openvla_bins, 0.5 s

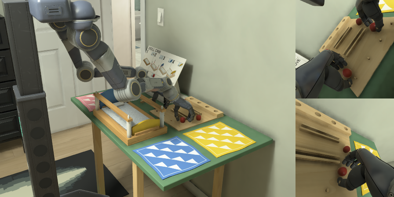R 191 107 1654, 0 92 39, 99 -5 12, 42, tips 15 19 124, 21 75 126, 4 76 125, -13 76 121, -28 78 109. L 75 48 1790, 0 92 40, -99 6 -13, 42, tips 15 -18 124, 21 -75 126, 4 -75 125, -13 -76 122, -27 -78 110. Base. Camera 783, 0 -92 -40

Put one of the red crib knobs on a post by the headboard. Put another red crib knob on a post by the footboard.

128 130 129 128 128 128 112 128 128 128 128 128 128 128 128 128 128 128 128 128 128 128 128 131 130 128 128 128 112 128 128 128 128 128 128 128 128 128 128 128 128 128 128 128 128 128 128
